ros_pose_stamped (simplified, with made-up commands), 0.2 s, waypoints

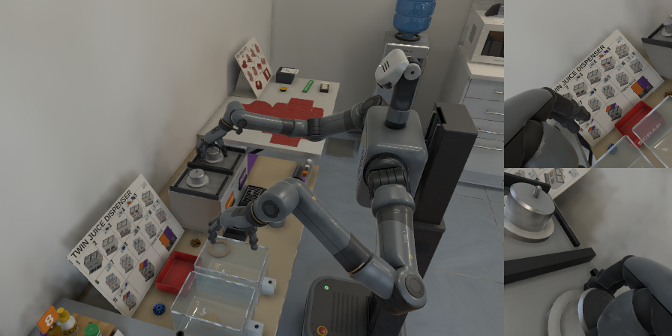R 717 -162 206, 1 -1 -100, 89 46 1, 90, tips 17 -6 124, 28 100 126, 6 102 125, -14 43 57. L 451 429 376, 8 -1 -100, -98 18 -9, 96, tips 17 10 122, 29 -105 124, 6 -101 126, -17 -93 123. Base. Camera 247 1094 1115, 19 -79 -59, -97 -24 1
right_pose: {position: {x: 0.7167, y: -0.1625, z: 0.2058}, orientation: {x: 0.520, y: 0.854, z: -0.001, w: 0.007}}
right_gripper: {position: 0.0899}
right_thumb: {thumb_x: 0.0167, thumb_y: -0.0057, thumb_z: 0.1240}
right_index: {index_x: 0.0284, index_y: 0.0999, index_z: 0.1255}
right_middle: {middle_x: 0.0056, middle_y: 0.1016, middle_z: 0.1246}
right_ring: {ring_x: -0.0136, ring_y: 0.0428, ring_z: 0.0566}
left_pose: {position: {x: 0.4505, y: 0.4292, z: 0.3762}, orientation: {x: -0.640, y: 0.767, z: -0.033, w: 0.028}}
left_gripper: {position: 0.0960}
left_thumb: {thumb_x: 0.0167, thumb_y: 0.0101, thumb_z: 0.1224}
left_index: {index_x: 0.0290, index_y: -0.1050, index_z: 0.1238}
left_middle: {middle_x: 0.0056, middle_y: -0.1013, middle_z: 0.1261}
left_ring: {ring_x: -0.0167, ring_y: -0.0933, ring_z: 0.1235}
base: {forward: 0.0000, left: 0.0000, turn_left: 0.000}

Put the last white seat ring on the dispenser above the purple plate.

right_pose: {position: {x: 0.7163, y: -0.1623, z: 0.2048}, orientation: {x: 0.521, y: 0.854, z: -0.001, w: 0.006}}
right_gripper: {position: 0.0902}
right_thumb: {thumb_x: 0.0168, thumb_y: -0.0054, thumb_z: 0.1244}
right_index: {index_x: 0.0282, index_y: 0.0999, index_z: 0.1253}
right_middle: {middle_x: 0.0056, middle_y: 0.1013, middle_z: 0.1246}
right_ring: {ring_x: -0.0134, ring_y: 0.0424, ring_z: 0.0568}
left_pose: {position: {x: 0.4505, y: 0.4292, z: 0.3763}, orientation: {x: -0.640, y: 0.767, z: -0.033, w: 0.028}}
left_thumb: {thumb_x: 0.0167, thumb_y: 0.0123, thumb_z: 0.1216}
left_index: {index_x: 0.0291, index_y: -0.1059, index_z: 0.1237}
left_middle: {middle_x: 0.0056, middle_y: -0.1069, middle_z: 0.1244}
left_ring: {ring_x: -0.0179, ring_y: -0.1047, ring_z: 0.1214}
